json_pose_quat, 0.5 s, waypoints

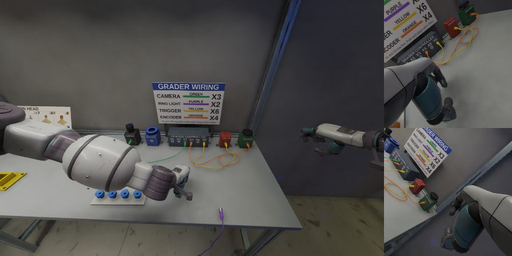R 628 -501 1102, 41 -1 -91, 81 47 36, 16, tips 24 32 133, 26 84 135, 9 54 93. L 527 60 908, 3 -2 -100, -97 25 -4, 17, tips 24 -32 134, 26 -85 135, 9 -54 93. Base. Camera 186 4 1493, 82 3 -57, 4 -100 0
{"right": {"position": [0.628, -0.501, 1.102], "rotation": [0.180, 0.505, 0.838, 0.104], "gripper": 0.016, "thumb": [0.024, 0.032, 0.133], "index": [0.026, 0.084, 0.135], "middle": [0.009, 0.054, 0.093]}, "left": {"position": [0.527, 0.060, 0.908], "rotation": [0.007, -0.611, 0.792, -0.019], "gripper": 0.017, "thumb": [0.024, -0.032, 0.134], "index": [0.026, -0.085, 0.135], "middle": [0.009, -0.054, 0.093]}, "base": [0.000, 0.000, 0.000]}

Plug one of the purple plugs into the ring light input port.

{"right": {"position": [0.628, -0.502, 1.101], "index": [0.025, 0.084, 0.135]}, "left": {"position": [0.515, -0.075, 0.972], "rotation": [0.061, -0.564, 0.813, -0.133], "middle": [0.009, -0.055, 0.093]}}
